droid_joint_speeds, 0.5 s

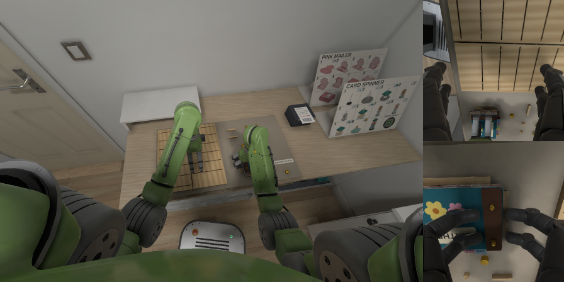R joints -11 -9 31 82 133 129 40, 449 -126 42, 1 -1 -100, -25 97 -1, 32, tips 18 -24 130, 18 24 131, -18 24 131, -18 -24 131. L joints -15 -37 83 64 57 -144 -94, 416 111 167, 0 0 -100, 97 26 0, 126, tips 18 74 147, 18 -75 147, -18 -74 147, -18 74 147. Torso joints 761. Base. Camera 100 7 813, 51 5 -86, 10 -99 0

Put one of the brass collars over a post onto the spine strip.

[0.00, -0.07, 0.23, 0.03, -0.23, 0.33, -0.23, 0.75, 0.000, 0.000, 0.000, 0.000, 0.000, 0.000, 0.000, 0.000, 0.000, 0.000, 0.000, 0.000, 0.00, 0.00, 0.00, 0.00, 0.00, 0.00, 0.00, 0.00, 0.000, 0.000, 0.000, 0.000, 0.000, 0.000, 0.000, 0.000, 0.000, 0.000, 0.000, 0.000, 0.000, 0.000, 0.000, 0.000]
